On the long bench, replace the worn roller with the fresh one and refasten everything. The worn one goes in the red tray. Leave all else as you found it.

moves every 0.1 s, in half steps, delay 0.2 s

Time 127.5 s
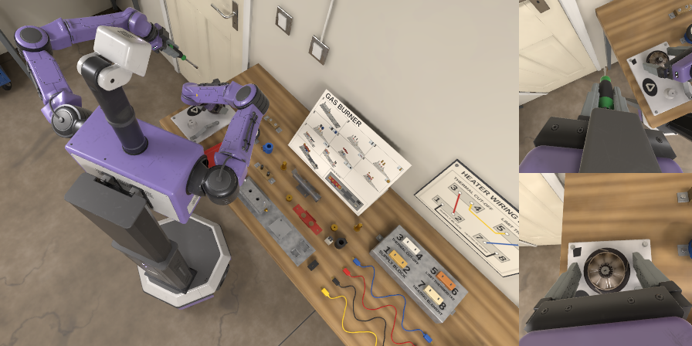C563 R472803481538582543575500433082e507712415 L430762515554582520513516402025e336702452

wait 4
R500486500
R500474500
R500464500
R500462498
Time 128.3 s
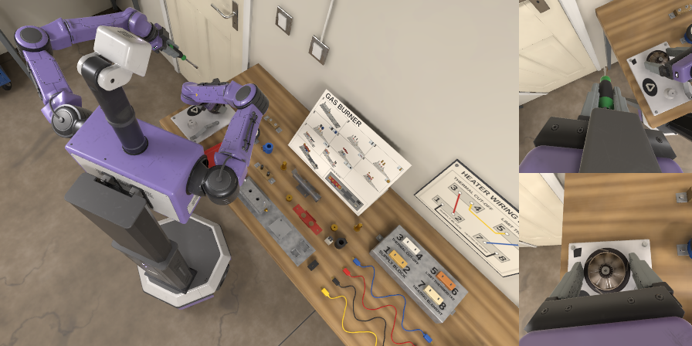C563 R472800482538582543575500433082e507711414 L430762515554582520513516402025e336702452

R500454498
R499448496
R500452486500510498500
R500464476500520498500
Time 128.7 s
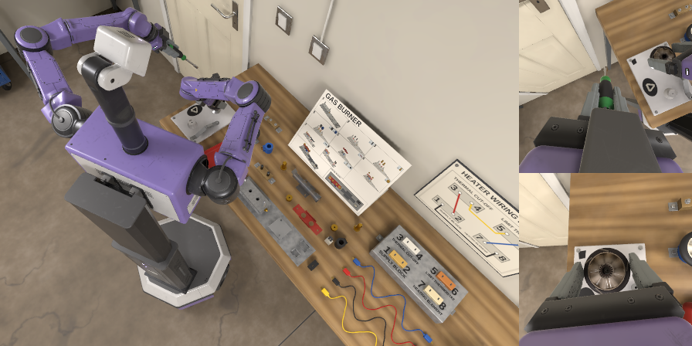C563 R472793481538582543575500433082e509706413 L430762515554582520513516402025e336702452

R499478470500532500500
R499488472500538500500
R499496470500540500500
R499498468500540500500
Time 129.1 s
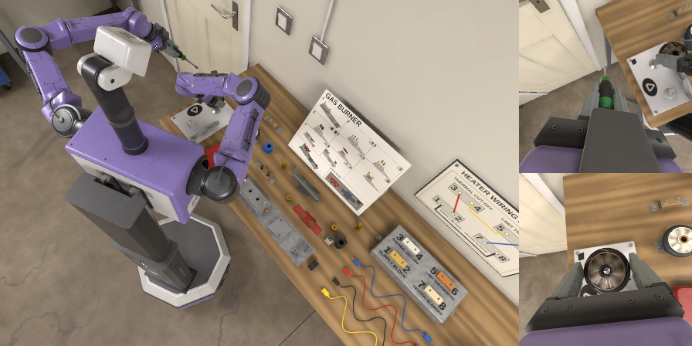C563 R472787476546582534559500419082e507702413 L430762515554582520513516402025e336702452

R498498466500542500500
R498500464500542500500
R498500464500542500500
R498500462500540500500
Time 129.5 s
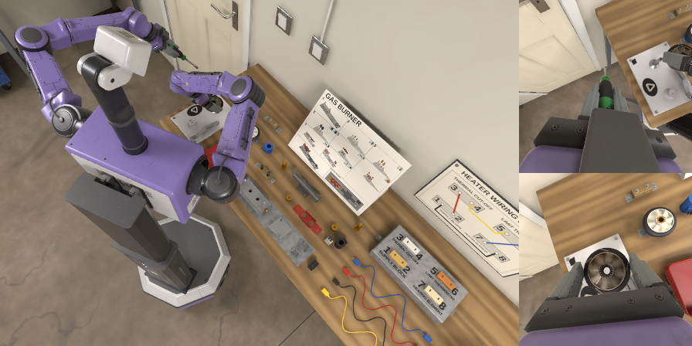C563 R472787470553582522538500408082e502703414 L430762515554582520513516402025e336702452

R498500464500540498500
R498500464500540498500
R496500462500540500500
R496498464500540500500
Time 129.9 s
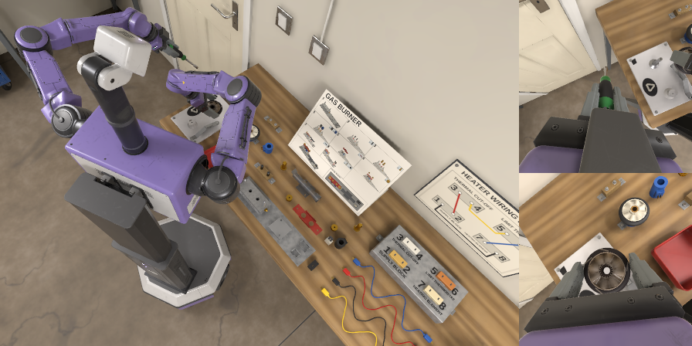C563 R471787462558581505509500400082e500704415 L430762515554582520513516402025e336702452

R496498462500542500500
R496500462500542500500
R496500462500542500500
R496500464500540500500
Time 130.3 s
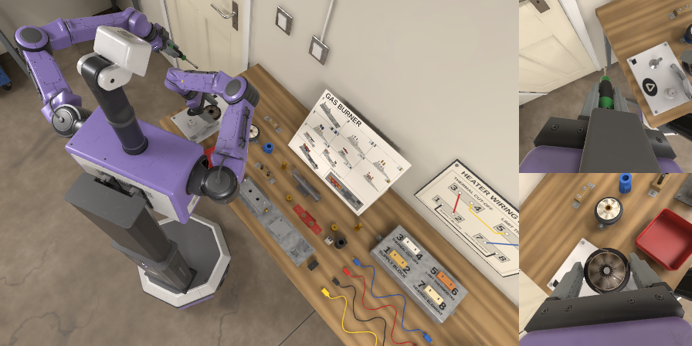C563 R470787455557582490481500402082e499706415 L430762515554582520513516402025e336702452

R494498465500540500500
R494500465498540500500
R494500465498540500500
R494500465500540500500e514506498
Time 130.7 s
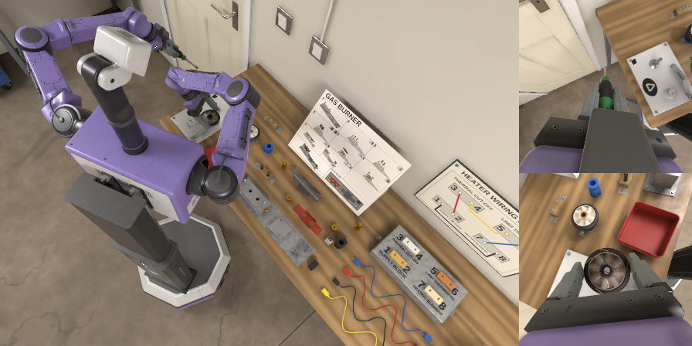C563 R469787449552582475456500410082e501708415 L430762515554582520513516402025e336702452

R492498465500542500500
R492498463500542500500
R492500463500540500500
R492500465500540500500
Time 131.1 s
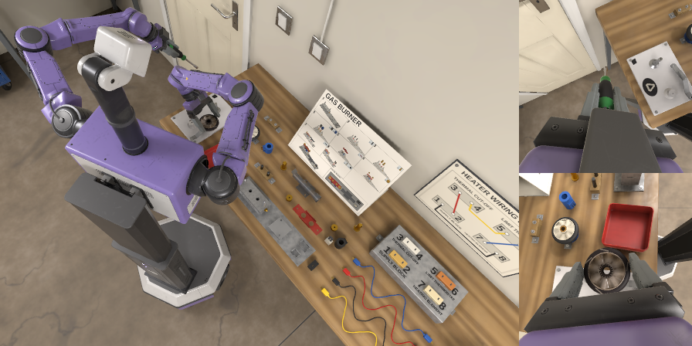C563 R468787443544582463436500423082e504709415 L429762515554582520513516402025e336702452

R493500469500538500500
R493500471500534500500
R495500481500522500500
hold
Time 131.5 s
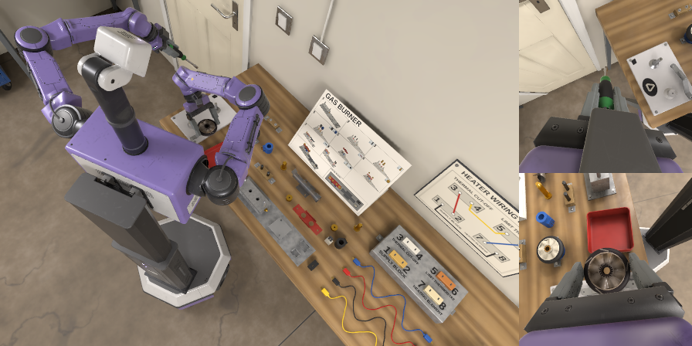C563 R466787437534582454419501441082e510713414 L430762515554582520513516402025e336702452

hold
hold
hold
R513500482
R526502463
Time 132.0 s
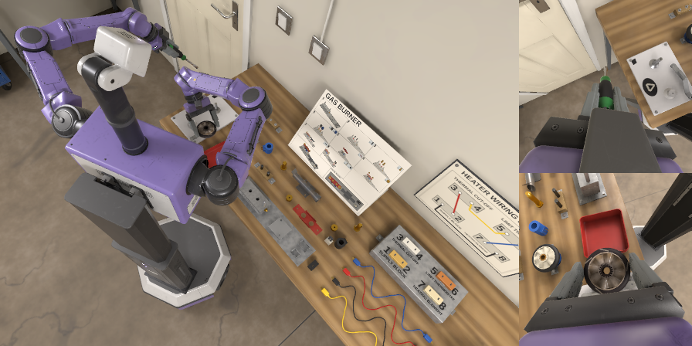C563 R466787436532582452417501445082e511714414 L429762515554582520513516402025e336702452

R542506438
R552510422
R552516414498500502500
R548522421
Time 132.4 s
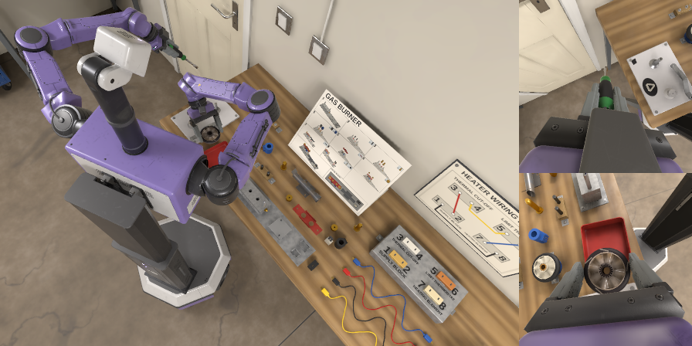C563 R474789424532582453417501445082e521714409 L430762515554582520513516402025e336702452

R535536441
R522550464
R510554484
R503548495
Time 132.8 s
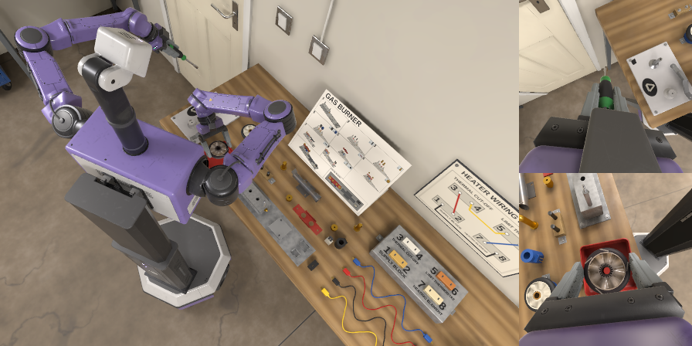C563 R480796413531582452417499445082e531718403 L430762515554582520513516402025e336702452

R500530500
R500514500
hold
hold
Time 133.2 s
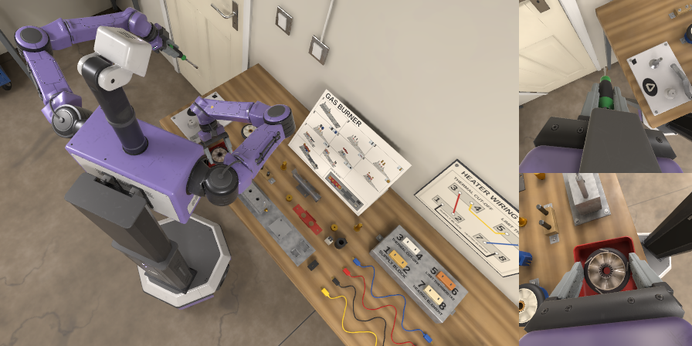C563 R480802413531582452417499445082e530722404 L430762515554582520513516402025e336702452

hold
R500502500
R500506500
R500510498
R500512498
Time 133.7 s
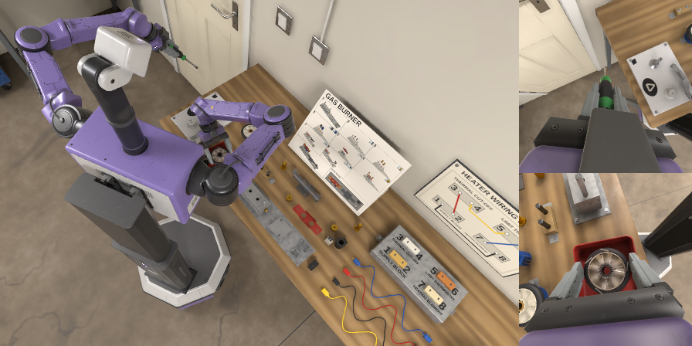C563 R480803413531582452417499445082e530722404 L430762515554582520513516402025e336702452

R500512500
R500512500
R500512500
R500514498
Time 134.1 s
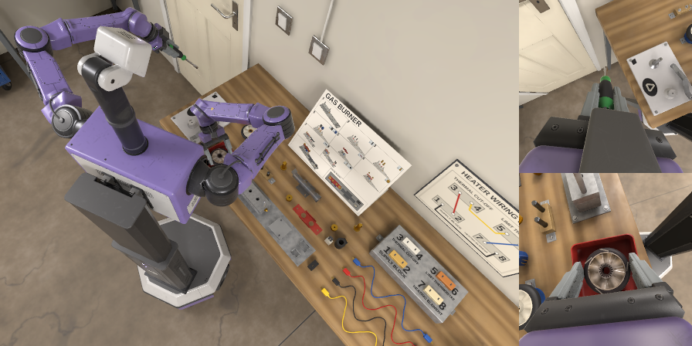C563 R480805413531582452417499445082e530724404 L430762515554582520513516402025e336702452

R500512500
R500512500
R500512500
R500510500
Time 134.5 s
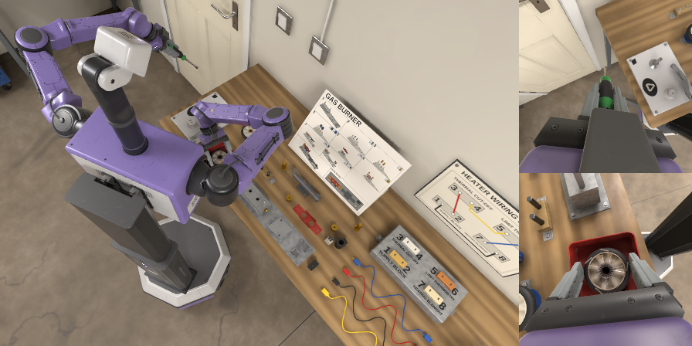C563 R480807413531582452417499445082e530725404 L430762515554582520513516402025e336702452

R500506500
hold
hold
R500500498500500500510
R500500498500500500507
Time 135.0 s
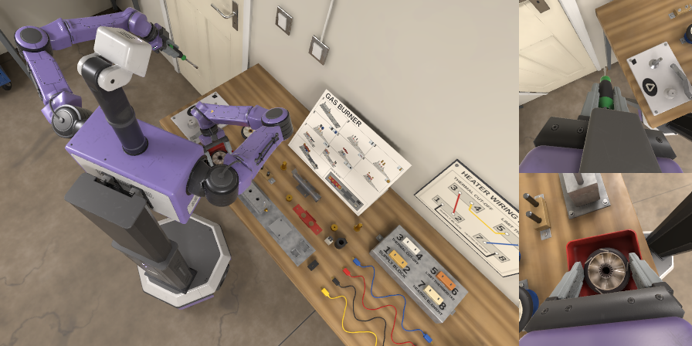C563 R480808413531582452417500445082e529726404 L430762515554582520513516402025e336702452

hold
R500500500
hold
hold
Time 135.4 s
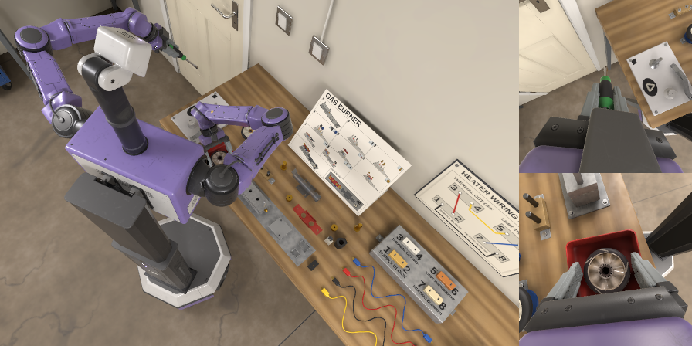C563 R480809413531582452417500445089e529726404 L430762515554582520513516402025e336702452

R500492500
R502478500
R502462500
R500454500
R500446498500500500505
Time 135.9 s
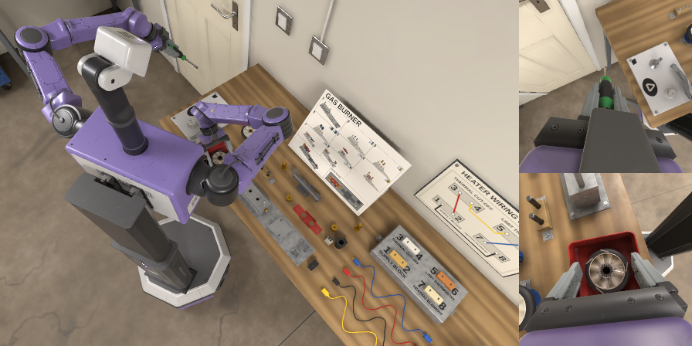C563 R480805413531582452417500445089e530724404 L430762515554582520513516402025e336702452

R500436498
R500434500
R500442500
R500460500
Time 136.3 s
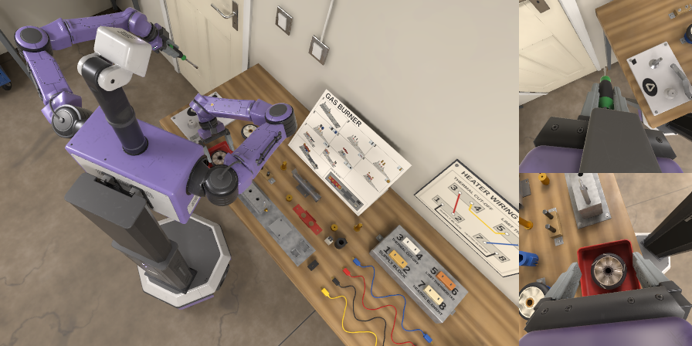C563 R480792413531582453417500445094e532717402 L430762515554582520513516402025e336702452

hold
hold
hold
R507500505500488500500
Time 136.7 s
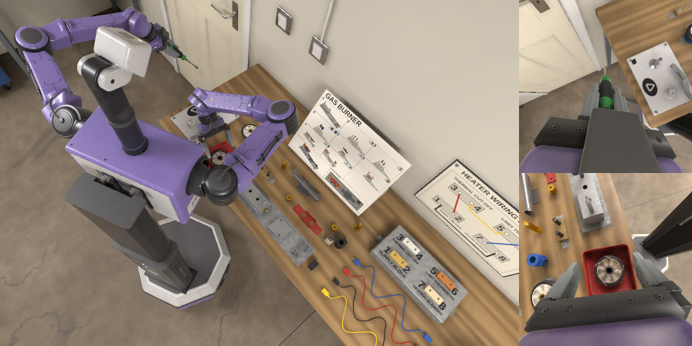C563 R480789413531582452417500445094e532714402 L430762515554582520513516402025e336702452

R514500512500474500500
R519500519500462500500
R522500523500458500500
R524498522500458498500
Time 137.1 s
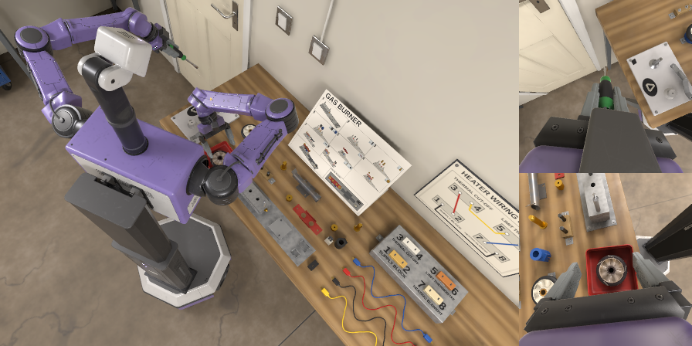C563 R483789415537582457425500434094e530711403 L430762515554582520513516402025e336702452

R522498523500458498500
R522500523500458500500
R522500523500458500500
R522500525500458500500
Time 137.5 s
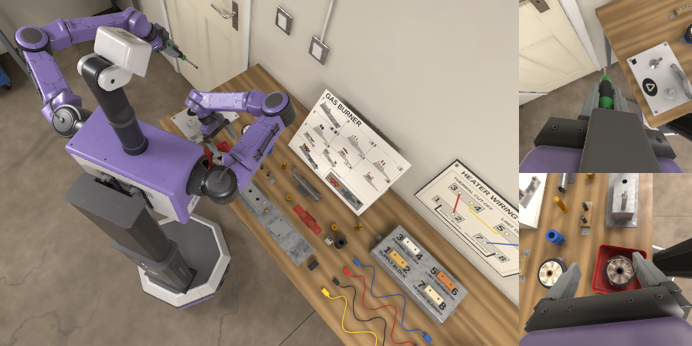C563 R487789420548582469446500416094e528706404 L430762515554582520513516402025e336702452

R520500525500458500500
R520500525500458500500
R520500523500458500500
R520498523500458500500
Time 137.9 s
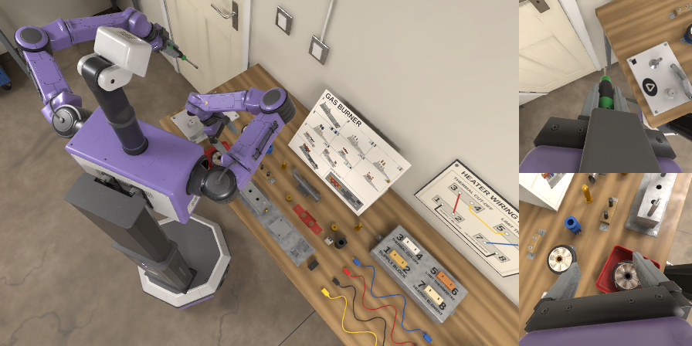C563 R491789425555582483472499404094e527702403 L430762515554582520513516402025e336702452

R518498523500458500500
R518500523502458500500
R516500524502458500500
R516500524500458500500
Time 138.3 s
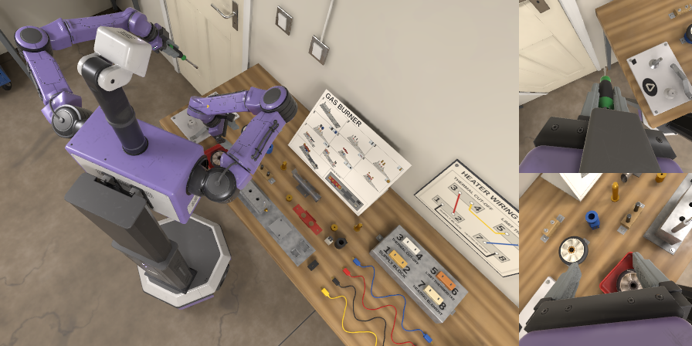C563 R495789430557582501503500400094e528698402 L430762515554582520513516402025e336702452

R516500524500458500500
R516500524500458500500
R516500522500458500500
R514500520500458500500
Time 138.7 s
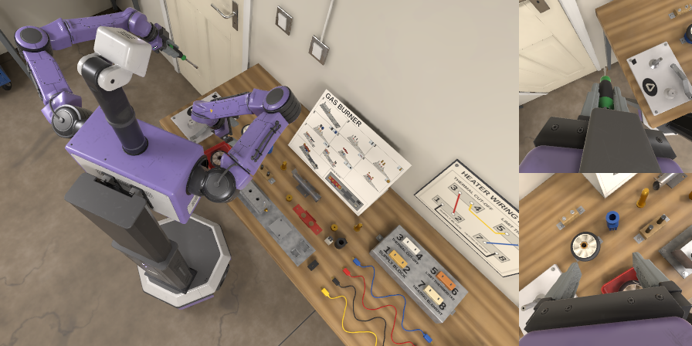C563 R498789434556582515527499404094e530695399 L430762515554582520513516402025e336702452

R514500520500458500500
R512500520500458500500e520484474
R512500520500458500500e522486472
R509500519500458502500e523488470
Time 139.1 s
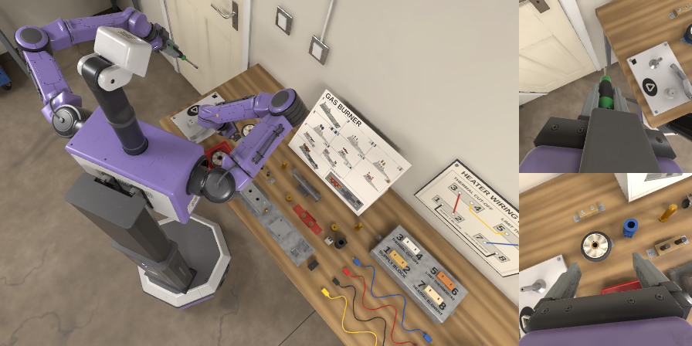C563 R500789438549582530553499415094e534693394 L430762515554582520513516402025e336702452

R512502520500460502500e525494469
R528504532500470500500e528502471
R544510547500482500500e528510475
R551512552500492500500
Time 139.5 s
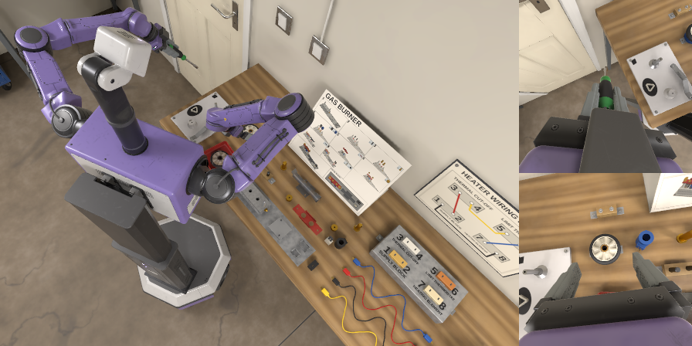C563 R504789443539582541573499432094e538691388 L429762515554582520513516402025e336702452

R544514543
R527510526
R512504510502500500500
hold
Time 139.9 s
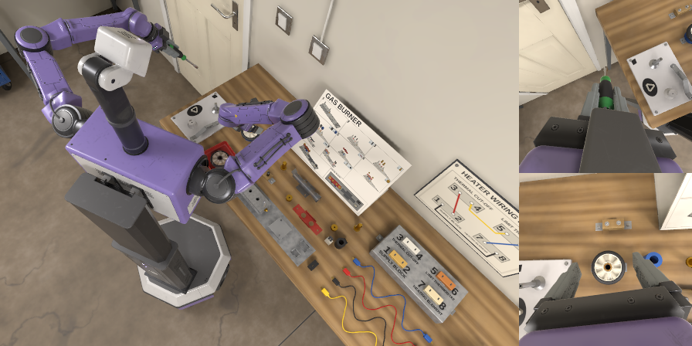C563 R512792451538582542575499434094e541694386 L430762515554582520513516402025e336702452

hold
hold
hold
hold
R498516500
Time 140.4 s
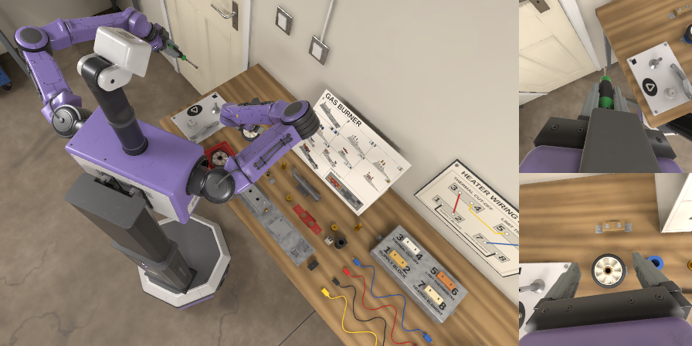C563 R512792451538582543575500434094e542694386 L430762515554582520513516402025e336702452

R498534498
R498550498
R498554498
R498552498
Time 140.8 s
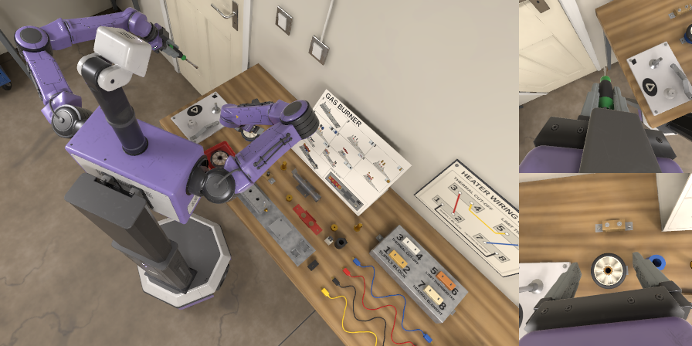C563 R511796451538582543575500434094e541697389 L429762515554582520513516402025e336702452

R500542500
R500524500
R500508500
hold
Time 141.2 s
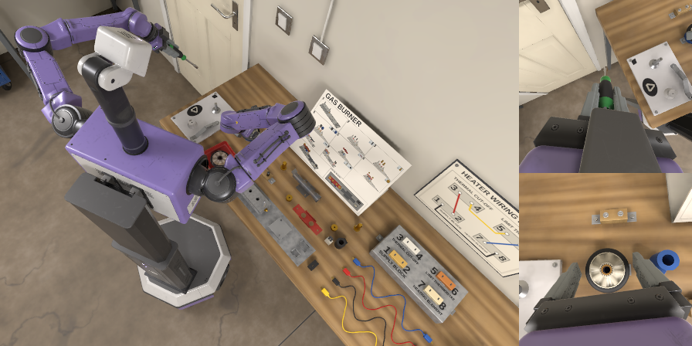C563 R511805451538582543575500434094e540703392 L430762515554582520513516402025e336702452

R500500498500500500466
hold
hold
hold
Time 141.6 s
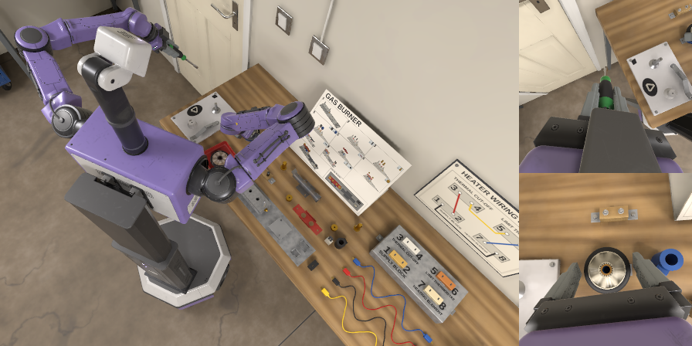C563 R511805451538582543575500434082e540703392 L430762515554582520513516402025e336702452

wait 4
R500486500
R500470500
R500458500
R498454500
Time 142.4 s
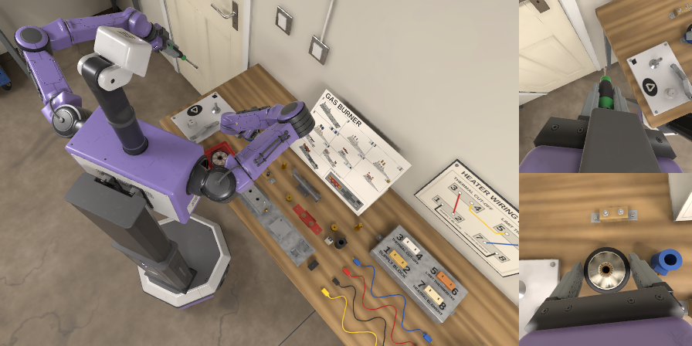C563 R511803451538582543575500434082e541701391 L430762515554582520513516402025e336702452

R493446505
R482438515
R453452536
R424476557
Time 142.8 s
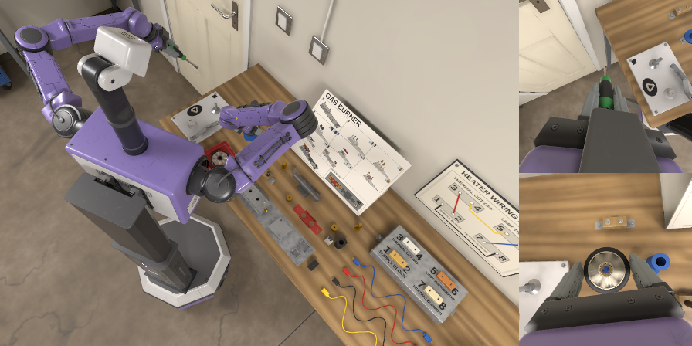C563 R509792452538582543575500434082e541696388 L430762515554582520513516402025e336702452

R407494573
R402498577e421516572
R401498575e414518567
R401498574
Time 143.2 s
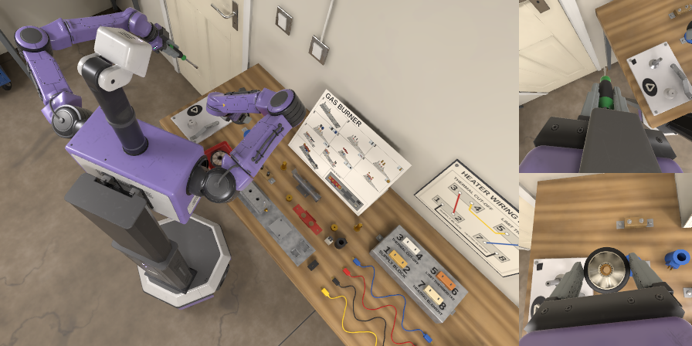C563 R494790464539582542575499433082e528697400 L429762515554582520513516402025e336702452

R404500571
R414504567
R439516549
R466526526
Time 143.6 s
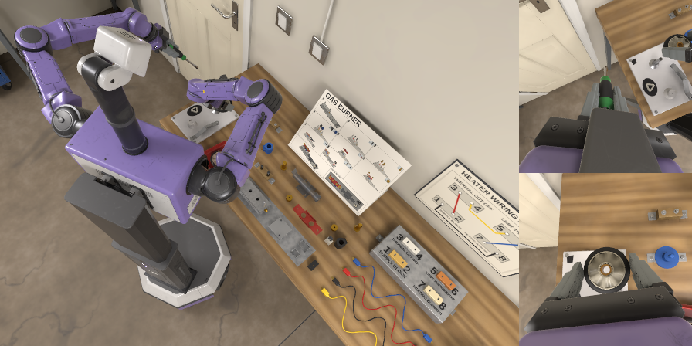C563 R475791479539582542575499433082e512702411 L429762515554582520513516402025e336702452

R488522510
R500510502502500502500
hold
hold
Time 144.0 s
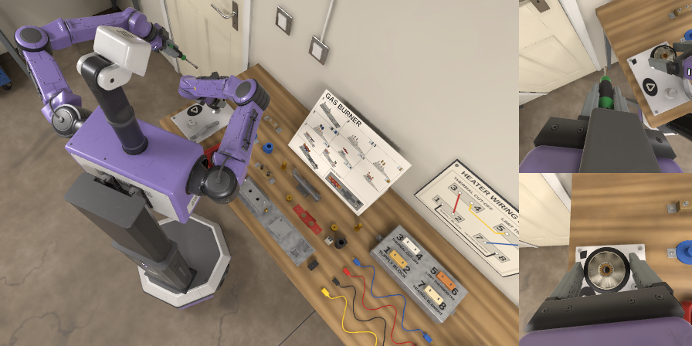C563 R472794482538582543575500434082e507706413 L430762515554582520513516402025e336702452

hold
hold
R500498500
hold
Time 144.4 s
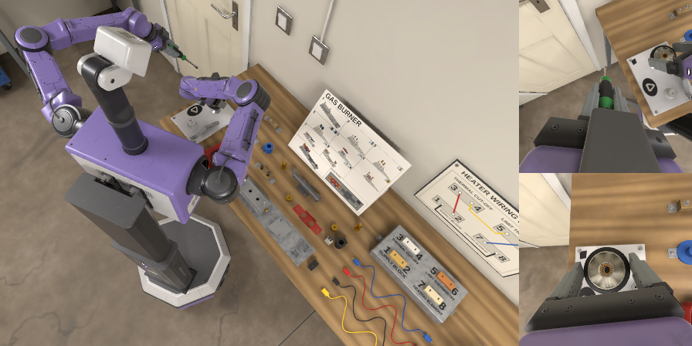C563 R472794482538582543575500434082e508706413 L429762515554582520513516402025e336702452

hold
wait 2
R500502498
R500504498
R500508498
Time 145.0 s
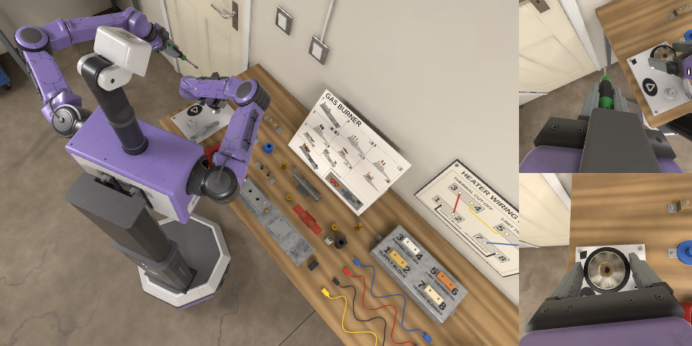C563 R472794482538582543575500434082e508706413 L429762515554582520513516402025e336702452

R500510498
R502512498
R500500500
hold
